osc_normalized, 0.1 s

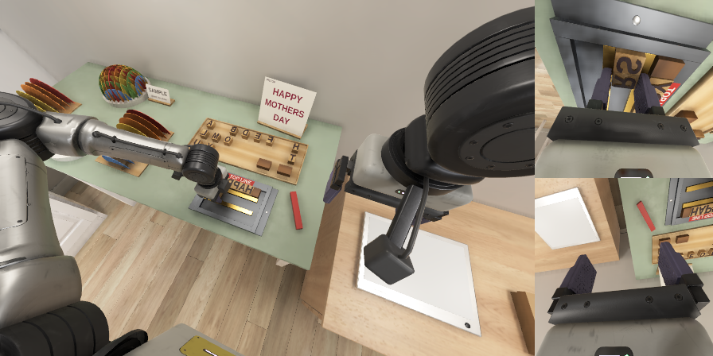R 360 -79 319, 0 0 -100, 0 100 0, 94. L 381 254 30, 0 0 -100, 100 1 0, 36. Camera 220 23 566, 44 17 -88, 36 -93 0

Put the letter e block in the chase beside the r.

[0.000, 0.000, 0.000, 0.000, 0.000, 0.000, -1.00, 0.000, 0.002, 0.030, 0.000, 0.000, 0.000, 0.23]
